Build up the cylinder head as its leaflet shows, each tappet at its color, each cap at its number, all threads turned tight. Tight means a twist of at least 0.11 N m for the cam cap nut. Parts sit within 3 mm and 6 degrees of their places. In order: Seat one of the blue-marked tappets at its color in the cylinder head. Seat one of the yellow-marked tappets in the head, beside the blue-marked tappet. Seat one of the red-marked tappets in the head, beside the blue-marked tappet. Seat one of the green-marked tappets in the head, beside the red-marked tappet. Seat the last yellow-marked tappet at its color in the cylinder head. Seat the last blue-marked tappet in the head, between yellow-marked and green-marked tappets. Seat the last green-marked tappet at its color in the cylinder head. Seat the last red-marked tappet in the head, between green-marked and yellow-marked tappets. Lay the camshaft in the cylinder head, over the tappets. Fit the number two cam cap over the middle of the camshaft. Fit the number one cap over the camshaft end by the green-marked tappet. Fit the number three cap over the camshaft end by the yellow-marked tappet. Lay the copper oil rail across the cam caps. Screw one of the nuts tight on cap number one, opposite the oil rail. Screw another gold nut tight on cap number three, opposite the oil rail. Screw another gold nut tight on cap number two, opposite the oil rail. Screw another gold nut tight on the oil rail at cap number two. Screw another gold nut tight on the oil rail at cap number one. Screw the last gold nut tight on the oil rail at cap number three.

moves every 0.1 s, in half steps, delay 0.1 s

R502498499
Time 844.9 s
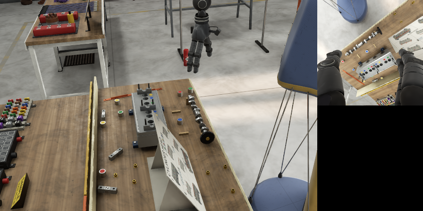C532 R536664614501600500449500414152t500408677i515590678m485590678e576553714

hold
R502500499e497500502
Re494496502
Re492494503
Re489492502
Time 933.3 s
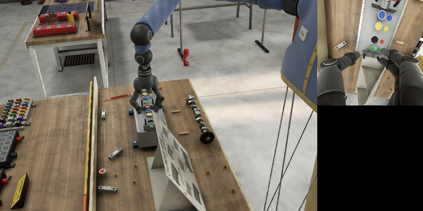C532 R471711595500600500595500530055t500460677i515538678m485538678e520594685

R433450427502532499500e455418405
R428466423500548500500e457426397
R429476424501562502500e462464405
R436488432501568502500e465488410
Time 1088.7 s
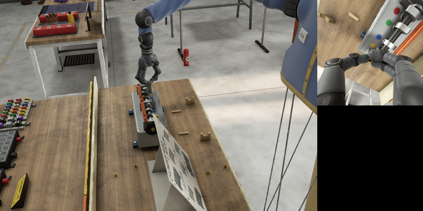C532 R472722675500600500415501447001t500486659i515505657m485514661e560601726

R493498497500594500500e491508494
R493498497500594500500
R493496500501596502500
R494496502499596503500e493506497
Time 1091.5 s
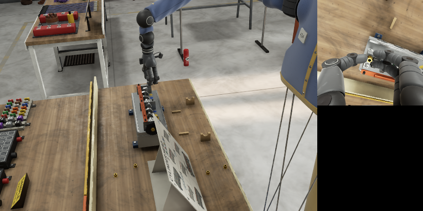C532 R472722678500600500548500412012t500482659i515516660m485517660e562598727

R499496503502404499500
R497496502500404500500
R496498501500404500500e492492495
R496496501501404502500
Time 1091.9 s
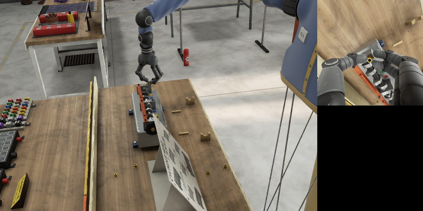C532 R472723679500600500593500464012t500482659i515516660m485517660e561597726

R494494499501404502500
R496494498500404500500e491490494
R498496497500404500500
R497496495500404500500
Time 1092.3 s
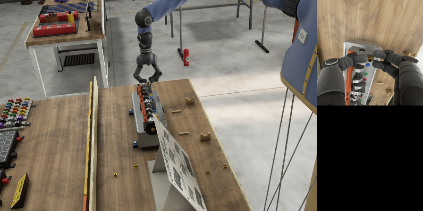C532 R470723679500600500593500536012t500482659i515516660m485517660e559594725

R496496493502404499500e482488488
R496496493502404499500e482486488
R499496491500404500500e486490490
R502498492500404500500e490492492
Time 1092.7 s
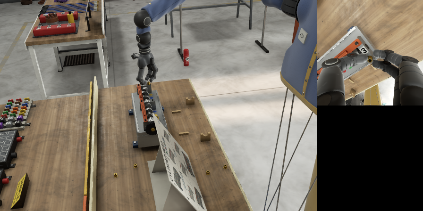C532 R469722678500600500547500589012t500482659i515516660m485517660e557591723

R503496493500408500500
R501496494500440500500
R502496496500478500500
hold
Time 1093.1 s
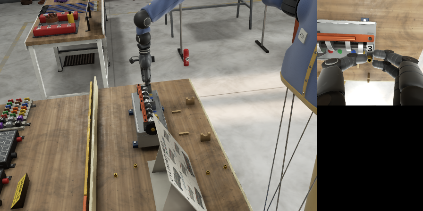C532 R468723677500600500487500599012t500482659i515516660m485517660e556589722

hold
R503496498500504500500t500504500i500497500m500497500
R503496498500508500500t500505500i500496500m500495500
R502496499500512500500t500505500i500496500m500495500
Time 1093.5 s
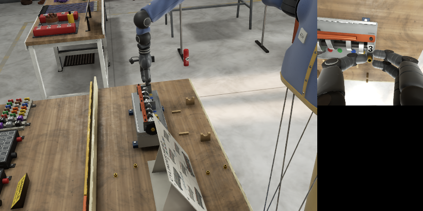C532 R468723677500600500486500599011t500483659i515516660m485516660e556589722

R503498501500518500500t500499500i500496500m500495500
R503498501501528502500i500496500m500500499
R503498501501542502500i500496500m500500499
R504496502500566500500t500501499i500501500m500499499e501508502
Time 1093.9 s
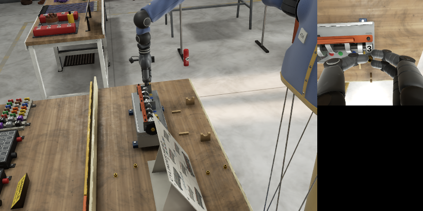C532 R468723677500600500500500600005t500484659i515511660m485513661e556590723

R505496504498588501500t500504498i500500499m500496499
R507496503500596500500i500500499
R509498503500596500500m500495498e505510504
R508498502501594502500t500504498i500499500
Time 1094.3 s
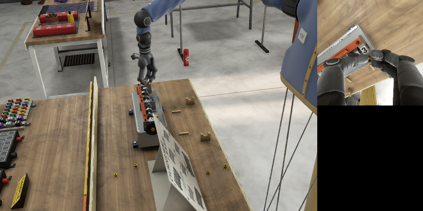C532 R469722678500600500556500583005t500485659i515510659m485514661e558592724

R508496502501596502500i500498500m500494498
R510498501500596500500t500505497i500498499m500494497
R509498499500596500500e502510503
R511498498500596500500t500506497i500498499m500492497e501508502
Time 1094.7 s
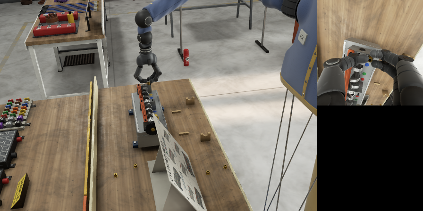C532 R470723679500600500597500526004t500485659i515508659m485514661e560595725

R509498496500596500500e501508502
R510498493500596500500t500507496i500498499m500492496e502510503
R510498493500594500500
R507498493500594500500
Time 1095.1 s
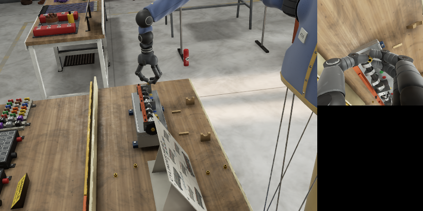C532 R472722679500600500589500455003t500485659i515506658m485514661e561596726

R506498491500594500500
R505498490500596500500e496508498
R505498490500596500500e495506496
R502498489501596502500t500508496i500499500m500491496e494508499
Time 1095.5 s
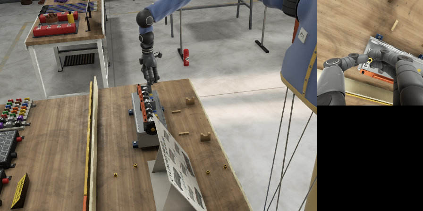C532 R473723678500600500538500408002t500485659i515506657m485514661e562598726

R502498489501596502500e494510499
R501496490498594501500e494510499
R498498489498594501500e493514497
R498498489500594500500e491510494
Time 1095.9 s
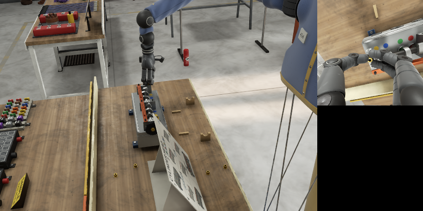C532 R473722676500600500468500405002t500485659i515505657m485514661e562600727

R496496491500596500500e491512494
R495498492500596500500e491510494
R496498493498594501500e495506496
R494496494498594501500
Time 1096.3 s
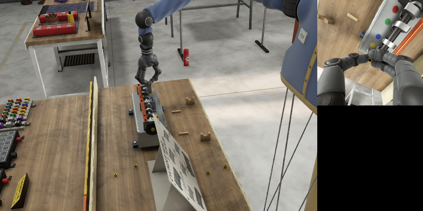C532 R472723675500600500413500450002t500485659i515505657m485514661e560601726

R493498497500596500500
R494498499501596502500
R494498499501594502500
R494498502500596500500e495506496
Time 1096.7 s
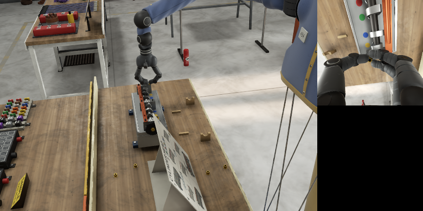C532 R470723675500600500402500519001t500485659i515505657m485514661e560603725

R497496502498584501500
R498496501501548502500
hold
hold
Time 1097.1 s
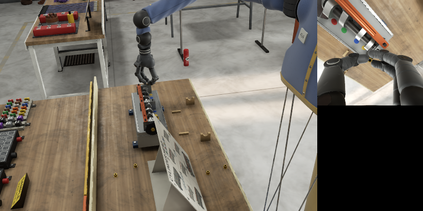C532 R469723676500600500427500569001t500485659i515505657m485513661e560604725

R502496496498478501500t500507496m500492496
R504496495500452500500t500503498m500496498
R507498496500428500500t500499500m500501500
R507498496500412500500t500498500i500502500m500502500e496490498
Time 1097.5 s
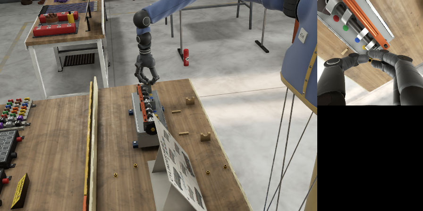C532 R469723675500600500417500556001t500485659i515505657m485513661e560604725

R508498497500406500500t500496500i500504500m500504500
R509496496500404500500t500495500i500505500m500504500
R512498500500404500500t500497500i500506501
R510496501500404500500t500500499i500506502m500501500e501494502
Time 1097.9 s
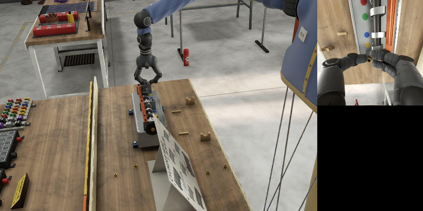C532 R470723675500600500400500491008t500482659i515508657m485516661e560602725

R510496501500404500500i500506502m500499500e498490501
R507494500500402500500e500494500
R507496503502404499500t500501500
R507498503502404499500m500500499
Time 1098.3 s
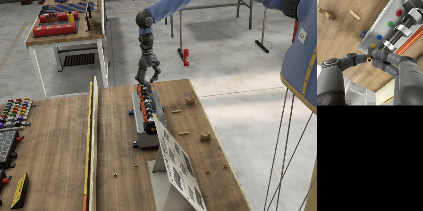C532 R472723676500600500431500427012t500481658i515515659m485517661e561601726

R505496504500402500500i500501501e500492500
R505496504500404500500
R503496505500406500500
R503498505500408500500
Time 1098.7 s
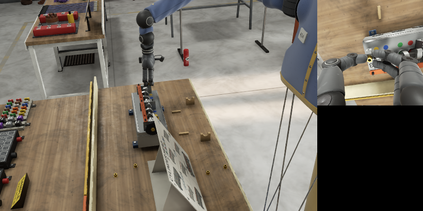C532 R473723677500600500497500400012t500482659i515516660m485517660e562599726

R501496504500410500500e496492498
R501496504502408499500
R498494504501406502500
R499498503500404500500
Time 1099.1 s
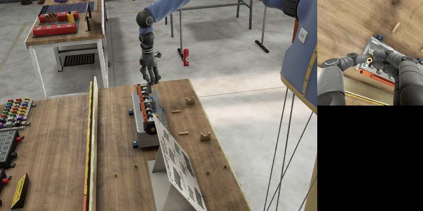C532 R472723678500600500561500421012t500482659i515516660m485517660e561597726

R497496502500404500500e490492492
R496496501500404500500
R496496501501404502500
R497496499503404501500e486488490
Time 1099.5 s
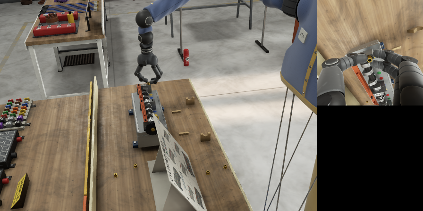C532 R471723679500600499598500482012t500482659i515516660m485517660e561596726

R496496498502404499500
R495494496500404500500
R497498495500404500500
R496496493500402500500e486490490
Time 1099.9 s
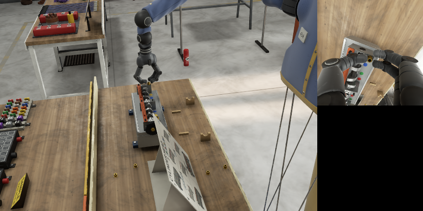C532 R470723679500600500586500551012t500482659i515516660m485517660e559594725

R497496492500404500500e485486488
R499494491500404500500
R500494493500404500500
R500496493500408500500
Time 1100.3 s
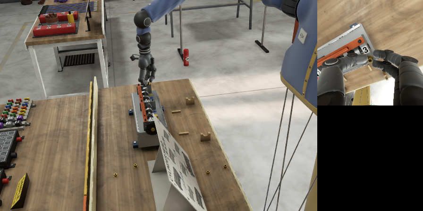C532 R469723678500600500530500595012t500482659i515516660m485517660e557591723

R501498494500440500500
R502496496500478500500
R503496498
hold
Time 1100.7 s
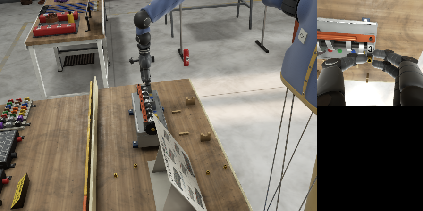C532 R468723677500600500485500599012t500482659i515516660m485517660e556590722

hold
hold
R503496498500502500500t500505500i500495500m500495500
R503496498500506500500
R503498501500508500500t500505500i500495500
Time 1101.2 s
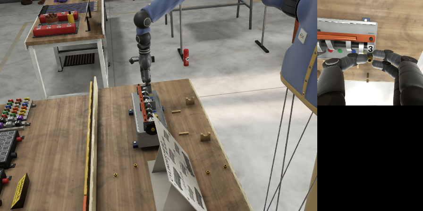C532 R468723677500600500487500599007t500484659i515514660m485515660e556590722

R503498501501512502500t500499500i500495500m500500501e495496496
R503498501501520502500t500500499i500498500m500499500
R504498502500532500500t500503498i500499499m500498499
R505498504500558500500m500497498
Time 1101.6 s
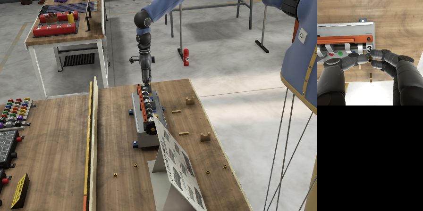C532 R468723677500600500499500600004t500485659i515509660m485513660e556589722

R505496504500582500500t500504498i500499499
R506498506500594500500t500505498m500496499
R508498505500598500500t500505497i500498499e506514506
R509498503501598502500m500495498e505510504
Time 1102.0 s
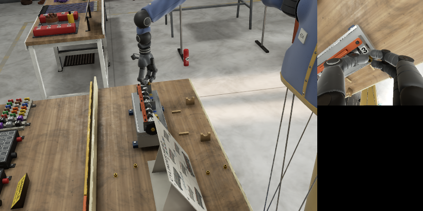C532 R469723678500600500557500582003t500485659i515509659m485513660e558592724

R509498503501596502500t500506497i500498499e505510504
R510498501500596500500
R510498501500596500500t500507496i500498499m500494497
R511498498500596500500
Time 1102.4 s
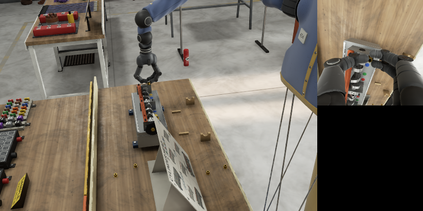C532 R470723679500600500597500524002t500485659i515507658m485513660e559594725

R512498497500598500500t500508496i500498499m500492497e505512504
R511498495500596500500e501508502
R510498493500596500500e502510503
R510498493500594500500e500510500
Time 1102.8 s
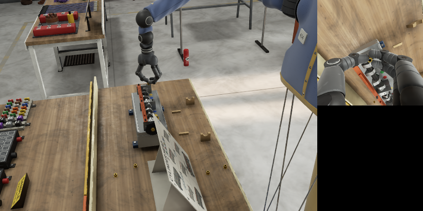C532 R472723679500600500588500453001t500486659i515505657m485513661e561597726

R509498492500592500500e498510501
R506498491500592500500e497510499
R505498490500592500500e496510501
R505498490500594500500t500509495i500499500m500491496e496512498
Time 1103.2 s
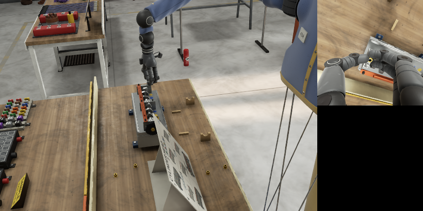C532 R473723678500600500537500407001t500486659i515505657m485514661e562598727

R502498489500594500500e494510494
R502498489500596500500e493512497
R501498490500596500500e492510495
R498498489500596500500e491510494
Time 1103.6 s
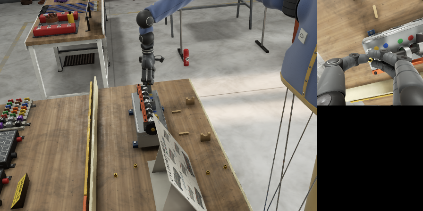C532 R473723677500600500467500406000t500486659i515504657m485514661e562600727

R496498491501596502500e494510494
R495498492501596502500e494508494
R494498494498596501500e492506495
R494498494498596501500
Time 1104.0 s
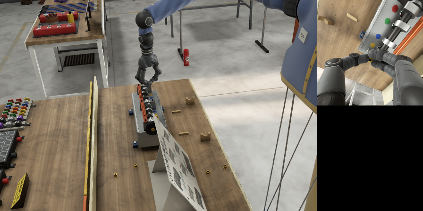C532 R472723675500600501413500452000t500486659i515504657m485514661e561601726

R493498497498596501500
R493498497500596500500
R493498500500596500500
R494498502501596502500e499506498
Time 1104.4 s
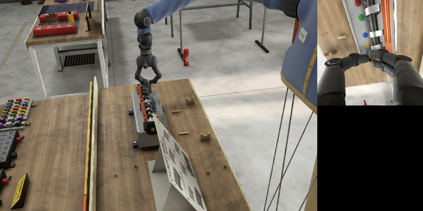C532 R470723675500600500402500521000t500486659i515504657m485514661e560603725

R495498503501592502500
R497498502498560501500
R498498501498524501500
hold
